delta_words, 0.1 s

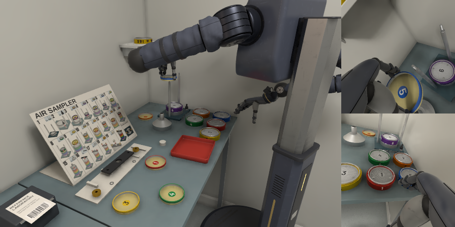R 392 485 1080, -36 92 -13, -59 -12 80, 96, tips 15 -12 123, 21 106 124, 4 106 125, -13 107 122, -28 104 102. L -14 290 1184, 0 100 0, 63 0 -78, 84, tips 15 4 125, 23 -97 127, 6 -93 126, -11 -43 56, -22 -41 51. Camera 572, 0 40 92, 100 1 0

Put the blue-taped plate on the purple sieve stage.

R right 0 tipaway 0t500500500i500500500m500500500r500500500 L right 9 up 17 away 50 ccw 2 close 15t500490502i500500500m500509499r500500500l501501501
